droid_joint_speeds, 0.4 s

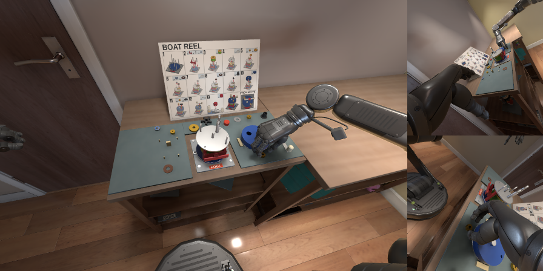R joints 101 80 -95 108 124 -71 -69, 395 -310 39, 0 1 -100, 0 100 1, 28, tips 15 25 125, 24 69 125, 6 68 125, -10 40 66, -21 39 60. L joints 88 100 -71 108 154 -62 -68, 388 344 186, 21 -45 -87, -37 78 -50, 96, tips 15 12 123, 21 -106 124, 4 -106 125, -13 -107 122, -28 -104 102. Torso joints 181. Base. Head -13 40. Camera 156 -19 460, 63 -17 -76, -22 -97 4

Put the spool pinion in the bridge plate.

[-0.06, 0.00, -0.02, 0.02, -0.06, 0.08, -0.02, 0.71, 0.000, 0.000, 0.000, 0.000, 0.000, 0.000, 0.000, 0.000, 0.000, 0.000, 0.000, 0.000, 0.000, 0.000, 0.000, 0.00, 0.00, 0.00, 0.00, 0.00, 0.00, 0.00, 0.00, 0.000, 0.000, 0.000, 0.000, 0.000, 0.000, 0.000, 0.000, 0.000, 0.000, 0.000, 0.000, 0.000, 0.000, 0.000, 0.000, 0.000, 0.000, 0.000, 0.00, 0.00]
